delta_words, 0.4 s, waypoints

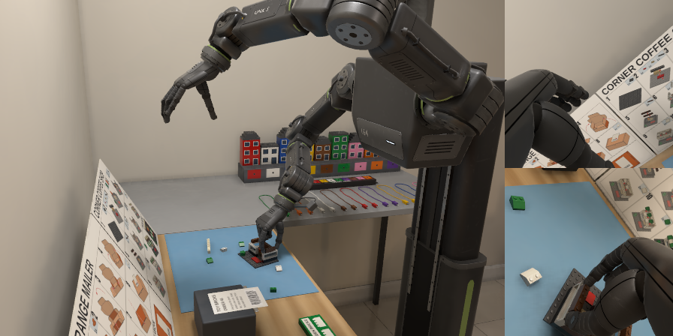R 57 564 1113, -1 100 1, -84 0 -54, 20, tips 13 17 105, 13 62 106, 6 38 53, -9 36 47, -18 35 43. L -129 163 920, 0 100 0, 96 0 27, 81, tips 13 10 103, 18 -89 104, 3 -90 105, -11 -90 102, -24 -88 86. Base. Camera 1412, 0 29 96, 100 -1 0

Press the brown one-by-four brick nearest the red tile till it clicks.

R right 1 up 14 open 8t499495500i500506500m500500507r500499505l500499504 L right 0 B500500500
